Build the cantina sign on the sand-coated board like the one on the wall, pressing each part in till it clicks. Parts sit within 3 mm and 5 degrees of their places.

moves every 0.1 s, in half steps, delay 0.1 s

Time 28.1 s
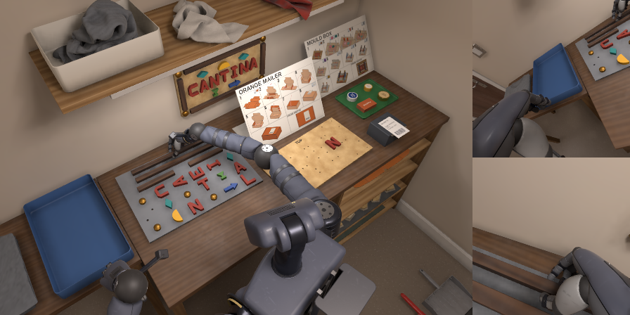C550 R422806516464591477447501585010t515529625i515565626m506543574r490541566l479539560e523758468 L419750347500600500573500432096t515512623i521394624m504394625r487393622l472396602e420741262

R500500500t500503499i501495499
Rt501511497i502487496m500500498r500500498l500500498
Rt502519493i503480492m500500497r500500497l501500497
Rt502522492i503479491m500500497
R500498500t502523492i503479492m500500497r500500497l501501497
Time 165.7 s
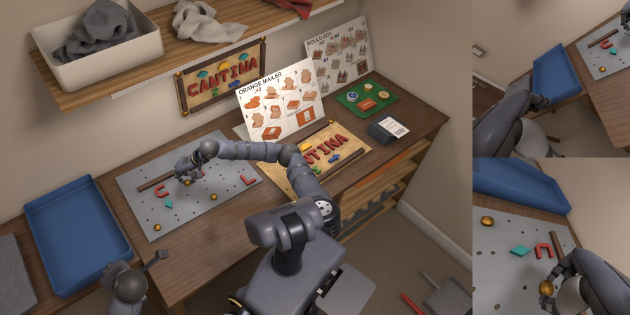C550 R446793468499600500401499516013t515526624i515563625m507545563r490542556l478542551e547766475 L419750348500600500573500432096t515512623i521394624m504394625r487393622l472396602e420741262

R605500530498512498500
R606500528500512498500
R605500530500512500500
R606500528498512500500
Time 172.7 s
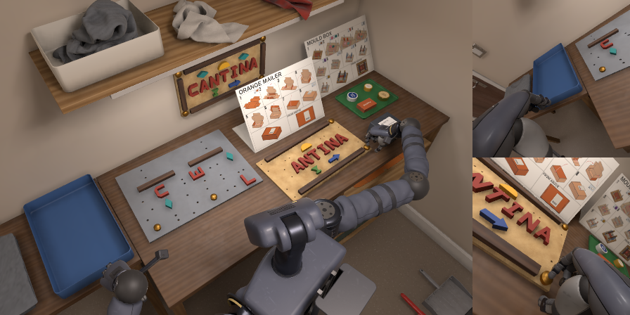C550 R643802515499600500441499581019t516523624i515570625m506543573r490541564l478539557e639747423 L419750347500600500573500432096t515512623i521394624m504394625r487393622l472396602e420741262

R504544498i500502501r500499501l500500502
R506544499l500500502
Ri500503502
hold
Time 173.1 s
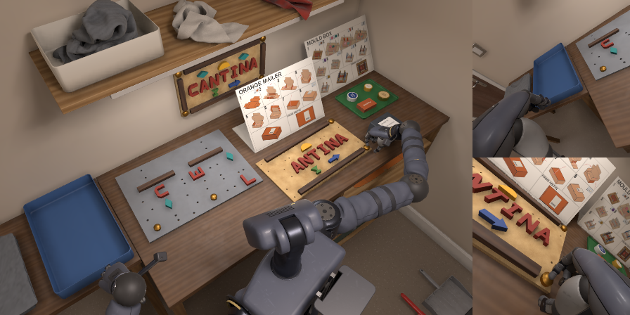C550 R643803515497600503442496581018t516523624i515569624m506543574r490540566l478539559e639749423 L419750346500600501573500432096t515512623i521394624m504394625r487393622l472396602e420741262

Ri500504503
R506540499i500505503
R506528499
R506514501i500506503
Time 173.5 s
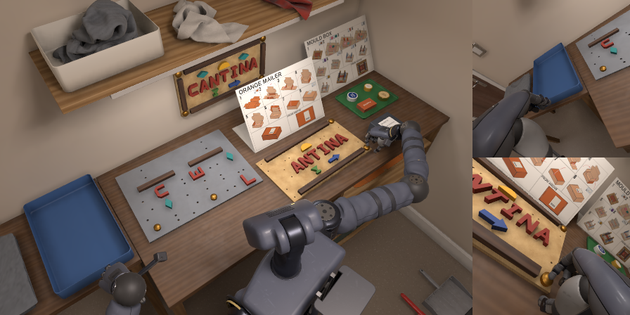C550 R643803515497600504442495581018t516523624i515569625m506543574r490540566l478539560e640749422 L419750346500600500573500432096t515512623i521394624m504394625r487393622l472396602e420741262

R506498503i501505502
R502482502
R488466499496498498500
R473456491498494498500i499498499
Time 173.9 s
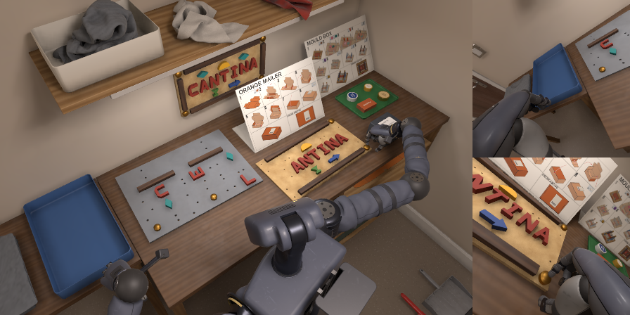C550 R643800516499600500441499581021t516523624i516574627m506543574r490540566l478539560e640747422 L420750348500600500573500432096t515512623i521394624m504394625r487393622l472396602e420741262

R442464480500484500500i499497498
R414478474500476500500e506482479
R400490473500474500500i500499499e505480476
R397498471500474500500
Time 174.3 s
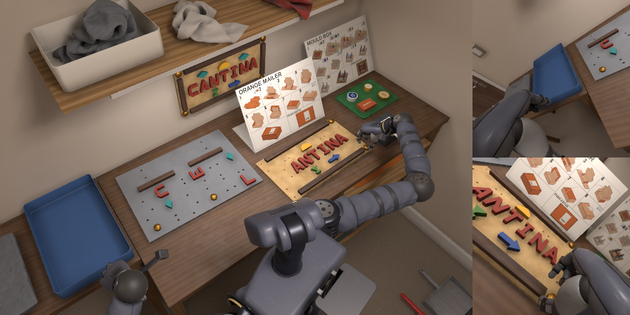C550 R629793511500600500431500572019t516523624i515571625m506544574r490540566l478539560e640743419 L419749347500600500573500432096t515512623i521394624m504394625r487393622l472396602e420741262

R395500468500472502500
R397500469500472502500
R397500469500472502500
R397500469500472500500
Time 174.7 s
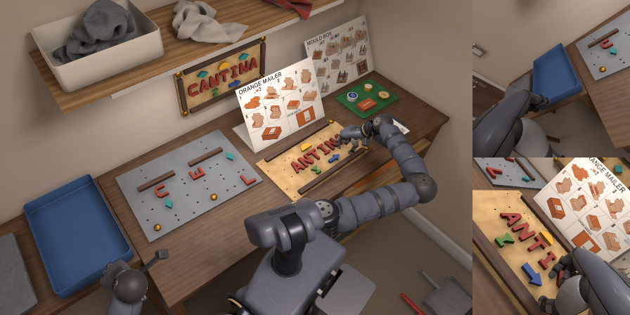C550 R607793504500600500418500557019t516523624i515571625m506544574r490540566l478539560e641741416 L419750347500600500573500432096t515512623i521394624m504394625r487393622l472396602e420741262

R397500471500472500500
R397500471498474502500
R397502469498474502500
R397502469500472500500
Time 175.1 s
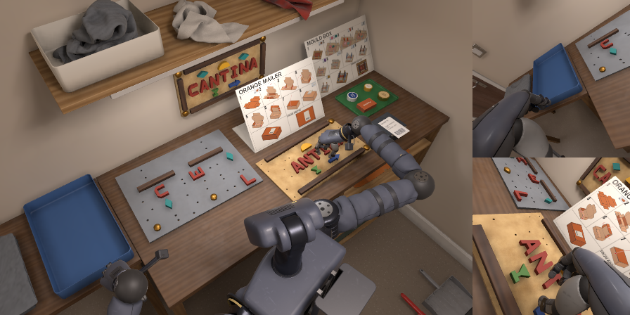C550 R584793498500600499408500539019t516523624i515571625m506543574r490540566l478539560e640741419 L419750347500600500573500432096t515512623i521394624m504394625r487393622l472396602e420741262

R397500469500472500500
R397498471500472502500
R397500471500472502500
R397500471500474502500
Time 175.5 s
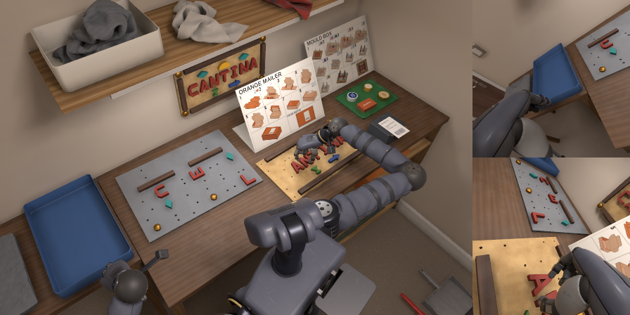C550 R562793491500600499402500519019t516523624i515571625m506544574r490540566l478539560e637741428 L419750347500600500573500432096t515512623i521394624m504394625r487393622l472396602e420741262

R397500469500474500500
R397500469500474500500
R397500469500472502500
R399500471500472502500
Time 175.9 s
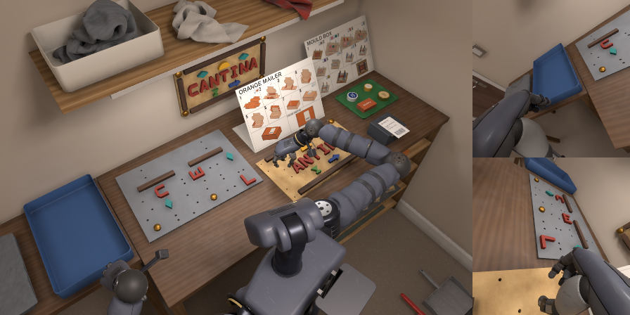C550 R539793485500600499400500499019t516523624i515571625m506543574r490540566l478539560e629744442 L419750347500600500573500432096t515512623i521394624m504394625r487393622l472396602e420741262

R397500471500474500500
R397502469500474500500
R397500469500472500500
R397498469502472502500
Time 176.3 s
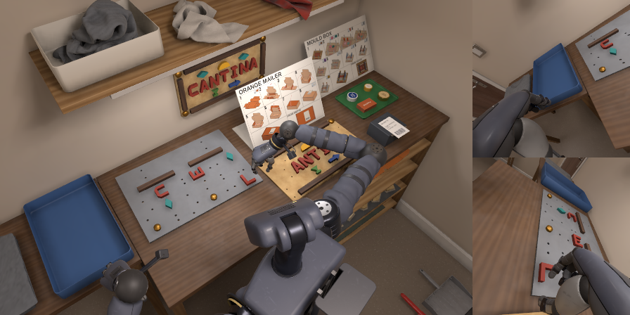C550 R517794478500600499402500478019t516523624i515571625m506544574r490540566l478539560e616749457 L419750348500600500573500432096t515512623i521394624m504394625r487393622l472396602e420741262

R397500471502474502500e407520558
R397500471500474500500
R397498469500472500500
R397500469500472500500
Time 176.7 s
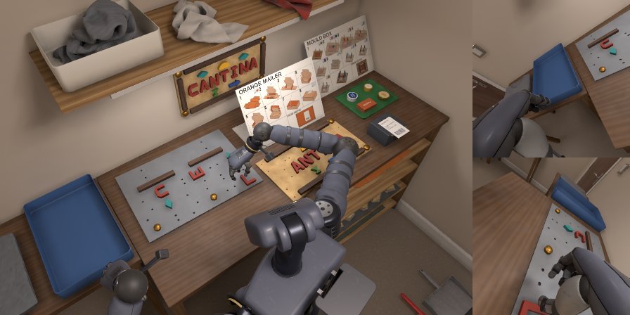C550 R495793472501600499409500459019t516523624i515571625m506544574r490540566l478539560e595754470 L419750347500600500573500432096t515512623i521394624m504394625r487393622l472396602e420741262

R397500469500474502500
R397500469500474502500
R399500469502474502500e386506510
R397500469502472500500e381500501
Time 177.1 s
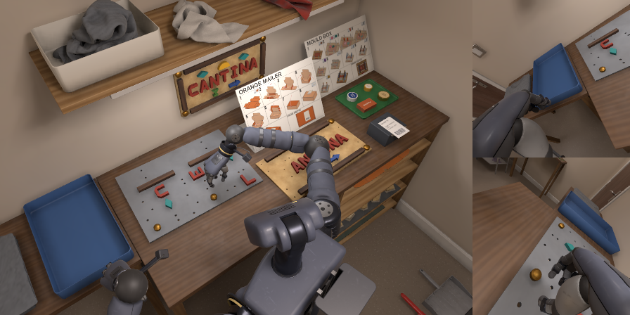C550 R472793465500600499419500441019t516523624i515571625m506544574r490540566l478539560e570758477 L419750348500600500573500432096t515512623i521394624m504394625r487393622l472396602e420741262

R397500469500472500500e378502491
R397500469500474500500e379502481
R397500469502474502500e378494473
R399502469502472502500
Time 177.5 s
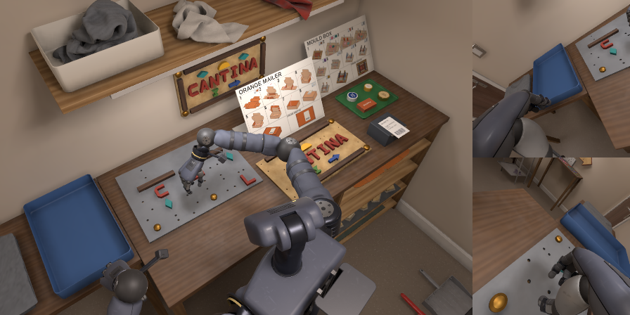C550 R450793458501600499433500426019t516523624i515571625m506543574r490540566l478539560e544758475 L419750348500600500573500432096t515512623i521394624m504394625r487393622l472396602e420740262

R399502471500472502500
R403510471500476500500
R430524478502482500500
R459532487502488500500
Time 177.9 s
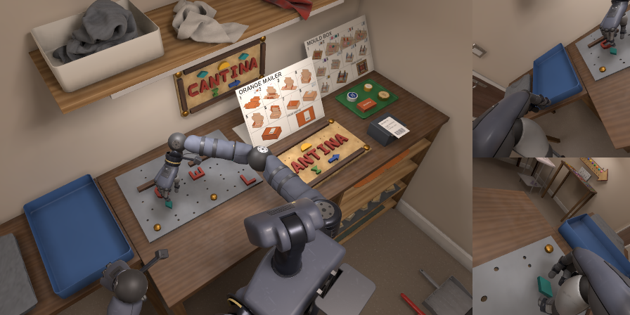C550 R428795452501600499449500414019t516523624i515571625m506544574r490540566l478539560e517757464 L419750347500600500573500432096t515512623i521394624m504394625r487393622l472396602e420741263

R484524498
hold
R500500502
R500500500
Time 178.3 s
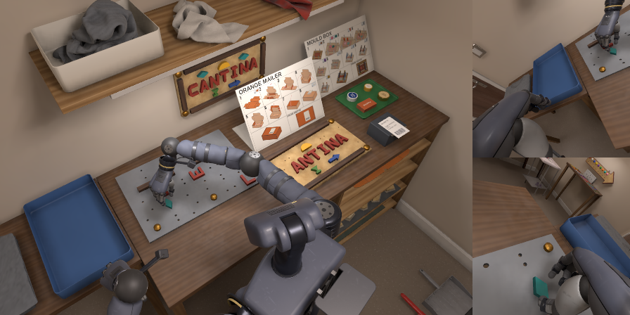C550 R425799451501600500452500412019t516523624i515571625m506543574r490540566l478539560e509758459 L419750348500600500573500432096t515512623i521394624m504394625r487393622l472396602e420741262

R500502500
R500508500500500502500
R500516498
R500524498
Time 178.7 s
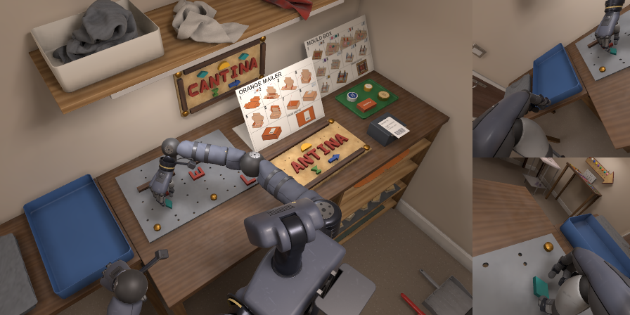C550 R425800451500600500452500412019t516523624i515571625m506544574r490540566l478539560e510758459 L419750347500600500573500432096t515512623i521394624m504394625r487393622l472396602e420741262

R500526500
R500522500
R500514500
hold
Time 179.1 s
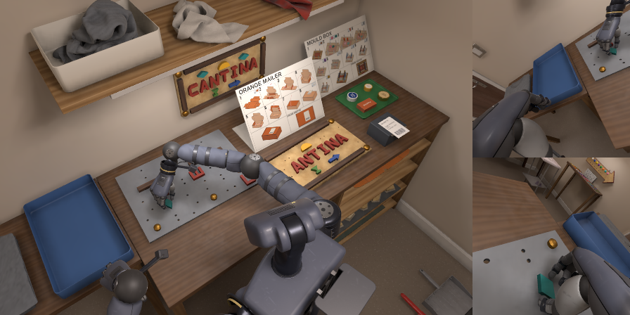C550 R425805451500600500452500412019t516523624i515571625m506544574r490540566l478539560e510761459 L419750347500600500573500432096t515512623i521394624m504394625r487393622l472396602e420741262

hold
R500500500
hold
Rt500504500i500497500
Ri500496500
Rt500505500i500496500
Rt499504500i499496500
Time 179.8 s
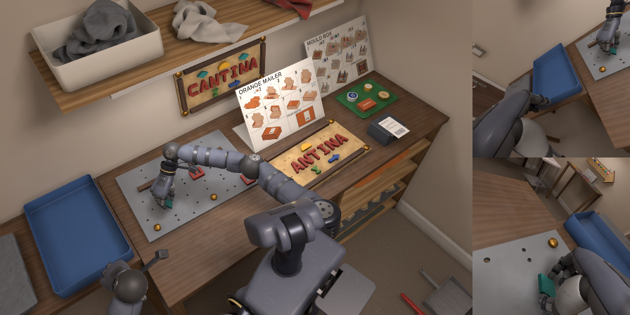C550 R425806451500600500452500412015t516526624i515568625m506543574r490540566l478539560e510762459 L419750347500600500573500432096t515512623i521394624m504394625r487393622l472396602e420741262

Rt499504500i499496500
Rt499500500i500499500
Rt501505498i501494498m500500499l500500499
Rt501511497i502488497m500500497r500500497l500500497
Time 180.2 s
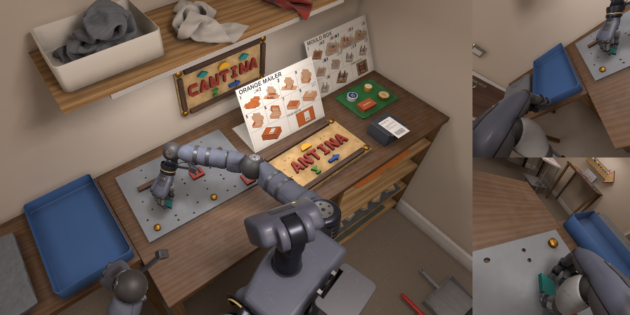C550 R425806451500600500452500412012t515528625i515567626m506543574r490540566l478539560e510762459 L419750347500600500573500432096t515512623i521394624m504394625r487393622l472396602e420741262

R500498500t502516495i502485495l501500497
R500492500i502486496m500500497r500500497
R502480500i502486496m500500497r500500497l501501498e502482504
R506464503500502500500m500500497l501501498
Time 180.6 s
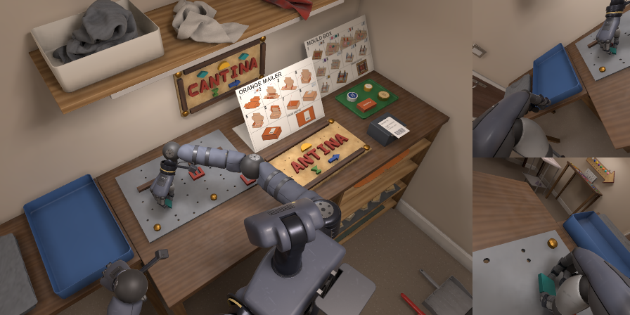C550 R425805451500600500452500412010t515529624i515565625m506544571r490540563l479539557e510761459 L419750347500600500573500432096t515512623i521394624m504394625r487393622l472396602e420741262

R515450508500506500500m500500497r500500497l500500498
R544452519500516500500m500500497r500500497l500500498
R575460534500526500500
R596476545500532500500m500500497r500501498l500501498
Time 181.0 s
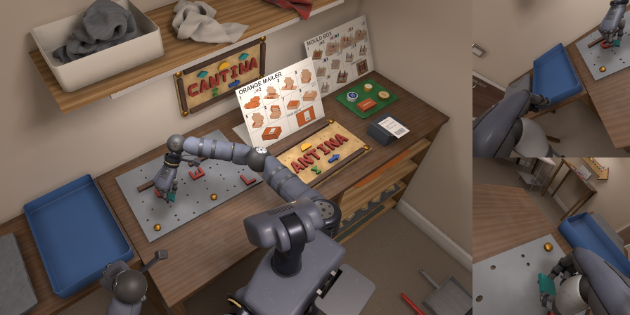C550 R431795454500600501445500417010t515530624i515565625m506544567r490540559l479540554e516757464 L419750347500600500573500432096t515512623i521394624m504394625r487393622l472396602e420741262

R604492546498534500500e627500554
R602500543498536500500
R600500543500536500500m500501498r499501499l500501498
R602500545500534500500
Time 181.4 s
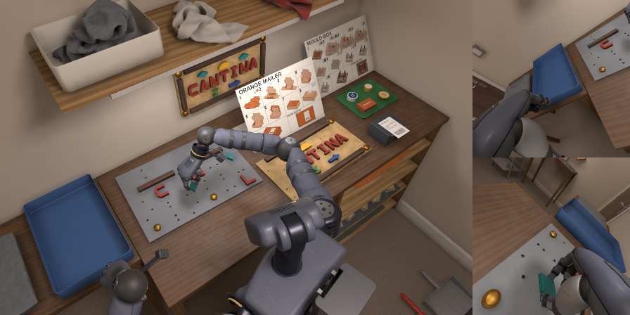C550 R453793464499600500425500434010t515530624i515565625m506544564r490541558l479541552e543757475 L419750348500600500573500432096t515512623i521394624m504394625r487393622l472396602e420741262

R602500545498534500500
R602500545498536500500r500501499
R602500545500536498500e616488489
R602500545500534498500e615480480
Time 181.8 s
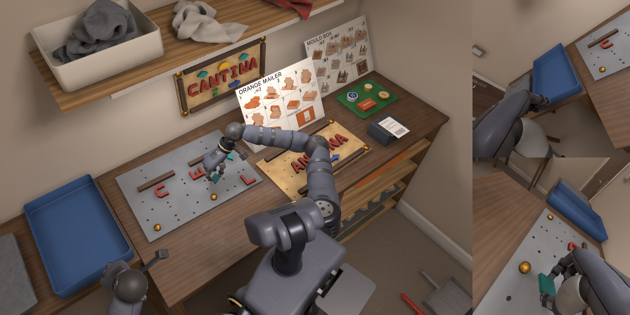C550 R475793473499600500410499456010t515530624i515565625m506545563r490542557l478542551e570757477 L419750348500600500573500432096t515512623i521394624m504394625r487393622l472396602e420741262

R602500545500534498500
R602500545500534500500
R602500545500534500500
R602500545500534498500
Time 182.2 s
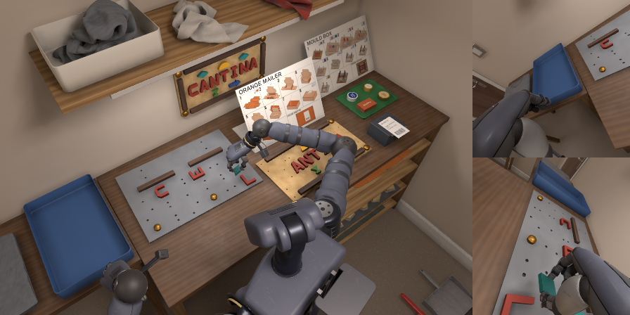C550 R497793483499600501402500481010t515530624i515565625m506545563r490542556l478542551e594754471 L419750347500600500573500432096t515512623i521394624m504394625r487393622l472396602e420741262

R600498545500536498500
R600500545500536500500
R602500545500534500500
R602500545500534498500
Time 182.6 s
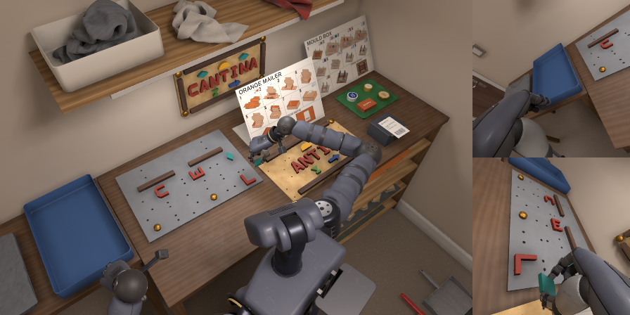C550 R519793493500600501400500508010t515530624i515565625m506545563r490542556l478542551e612750460 L419750347500600500573500432096t515512623i521394624m504394625r487393622l472396602e420741262

R602500545500536498500
R599504547500536500500
R596510545500532500500
R571524532500524498500e526496469
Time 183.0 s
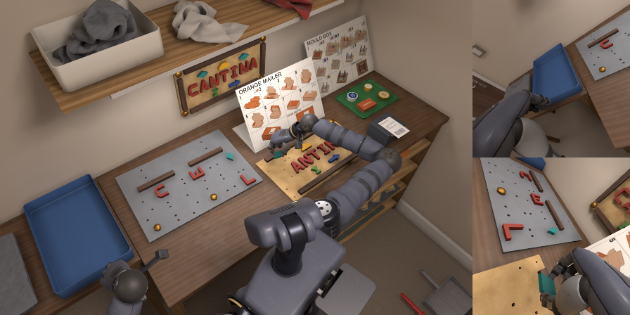C550 R541794503500600501406500533010t515530624i515565625m506545563r490542556l478542551e625745448 L419750347500600500573500432096t515512623i521394624m504394625r487393622l472396602e420741262

R542534519500516498500
R517524508
hold
R500500500500500500500
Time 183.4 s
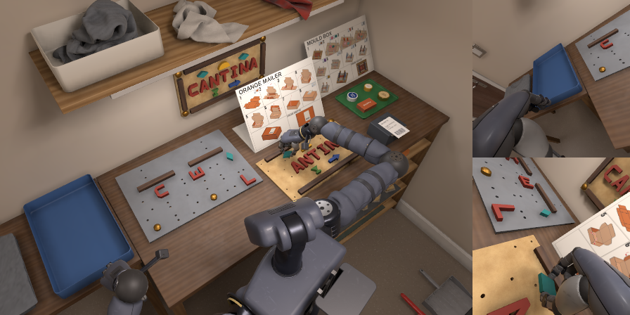C550 R549799506501600500409501542010t515530624i515565625m506545563r490542556l478542551e629745443 L419750348500600500573500432096t515512623i521394624m504394625r487393622l472396602e420741262

hold
R500502498
R502510498
R502518496500502502500
R502518498
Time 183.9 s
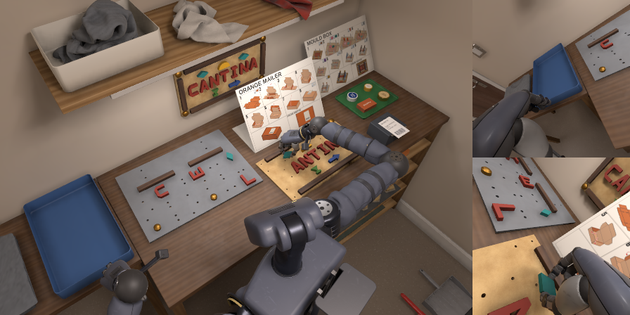C550 R550800506501600500409501543010t515530624i515565625m506545563r490542556l478542551e629744443 L419750348500600500573500432096t515512623i521394624m504394625r487393622l472396602e420741262

R500516502
R498514504
R498510504
R500510502
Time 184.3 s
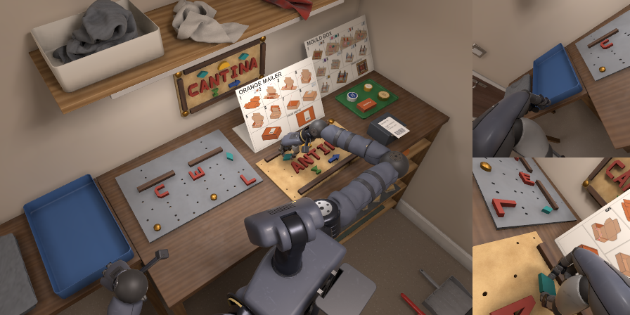C550 R550804506500600500410500543010t515530624i515565625m506545563r490542556l478542551e628744443 L419750347500600500573500432096t515512623i521394624m504394625r487393622l472396602e420741262

R500510500
R500508498
hold
hold
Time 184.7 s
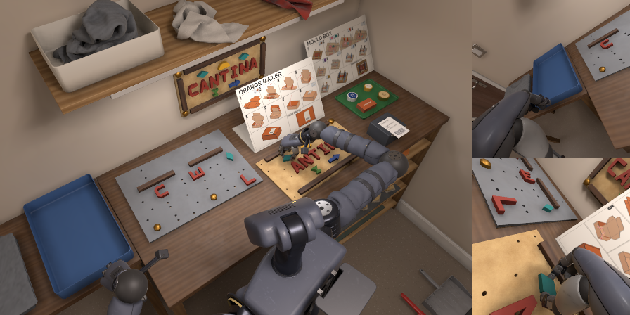C550 R550805507500600500410500543010t515529624i515565625m506545563r490542556l478542551e628744444 L419750347500600500573500432096t515512623i521394624m504394625r487393622l472396602e420741262

hold
Rt501507498i501493498
Rt501500500i500499500
R500498500t500499500i500502500
R500494500498500498500t500498500i500503500
R498486500497500494500t500498500
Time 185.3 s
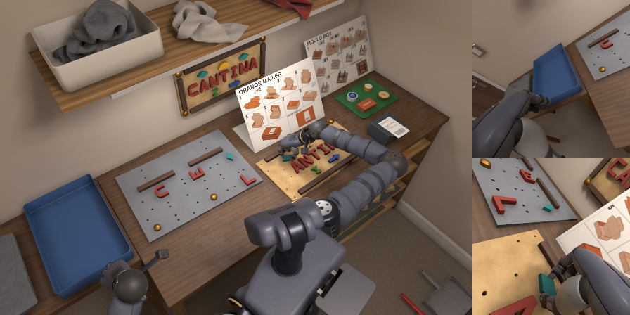C550 R550805506500600500410500543013t515528624i515567625m506545563r490542556l478542551e628744443 L419750347500600500573500432096t515512623i521394624m504394625r487393622l472396602e420741262

R498480502495500487500
R500476500494500485500t500498500m500499503r500499502l500499502
R506478497492500485500t500498500i500501500m500499507r500499504l500499503
R517486492492500483500m500499509l501498506
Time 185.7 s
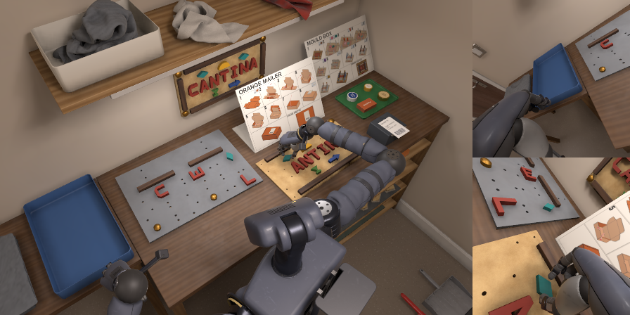C550 R550802506508600497410508543015t515526624i515569625m506544563r490542557l478542551e626745446 L419750347500600500573500432096t515512623i521394624m504394625r487393622l472396602e420741262

R525498489494500485500t500498500m500500503r500499506l500499504
R519506490495500491500m500500502
R509512495m500500502r500500504l500500502
R502518498m500499503r500500502
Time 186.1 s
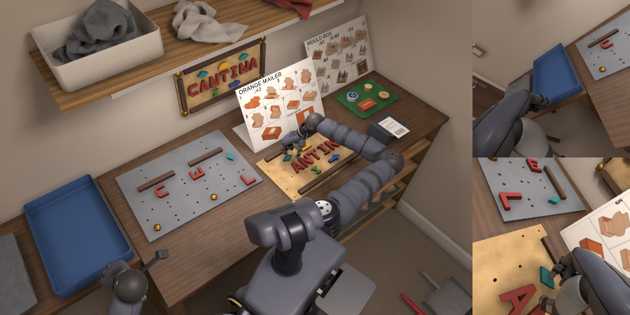C550 R554800504517598492412519543018t515524624i515570625m506543570r490540563l478540556e626745446 L419750347500600500573500432096t515512623i521394624m504394625r487393622l472396602e420741262

R500522500m500500502r500500502
R502530500500500498500m500500502l501500502
R504536498i500503501
R506536497m500501502
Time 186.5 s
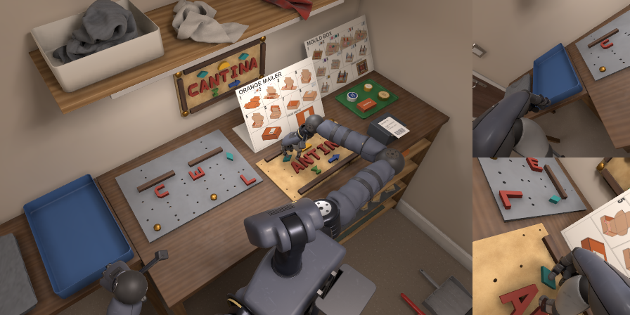C550 R554802505516598493411517543016t515524624i515566624m506543573r490540566l478540558e626744446 L419750347500600500573500432096t515512623i521394624m504394625r487393622l472396602e420741262

Ri499508503m500501501l500499501
Ri499509504
Ri499511504
R511532495t500498501i499514504
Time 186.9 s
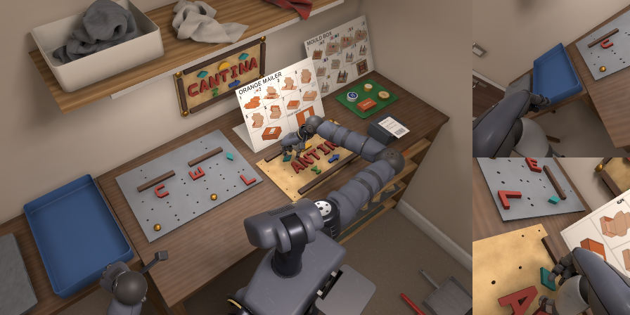C550 R553802505515599494411516543015t515524624i515564623m506543574r490540566l479539560e626744446 L419750347500600500573500432096t515512623i521394624m504394625r487393622l472396602e420741262

R510522497i499516503
R508510497t500499500i499517503
R506496499i499516502
R502482498i499515501
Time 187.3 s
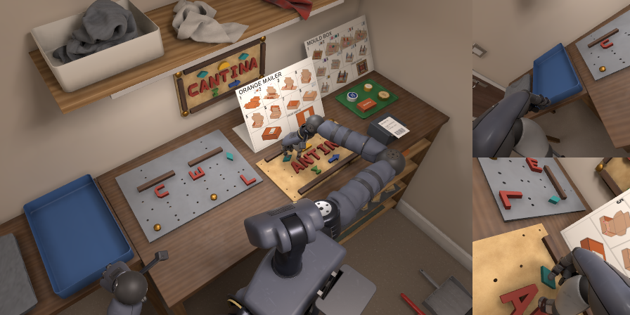C550 R554802504516598493411517543019t515522625i515568626m506544574r490540566l479539560e626744446 L419750347500600500573500432096t515512623i521394624m504394625r487393622l472396602e420741262

R489470495i500512500
R471464485500500500500i500497499
R445470470502500504500i500491499
R422482457504502504500i500490499
